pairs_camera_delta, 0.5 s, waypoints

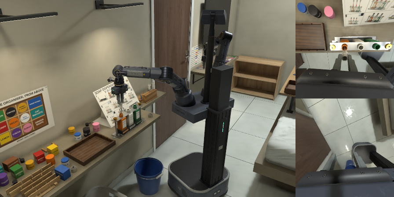R 597 -306 2549, 2 91 41, 59 32 -74, 55. L -188 23 1735, 3 91 41, 66 -33 67, 19. Base. Camera 982, -2 -91 -41

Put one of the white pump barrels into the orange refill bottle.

R: position x=+0 y=+0 z=+0 | L: position x=+1 y=+25 z=+12 grip=-19 | base forward=+0 left=+0 turn_left=+0.0
